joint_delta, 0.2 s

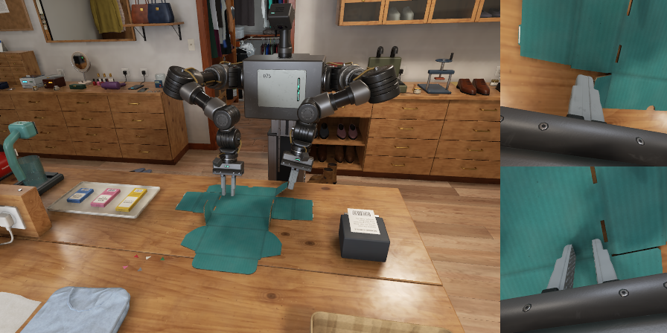R joints 99 15 -118 102 -60 -11 -10, 553 -121 17, 27 2 -96, 9 -100 0, 24. L joints 101 21 -114 117 -58 -16 6, 504 110 47, 28 -17 -95, 4 -98 19, 0. Torso joints 745. Base. Camera 1480 242 638, -85 -25 -46, -27 96 -3

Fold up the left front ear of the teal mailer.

R492499497493506499495500 L498503520494522509486500 B500500499
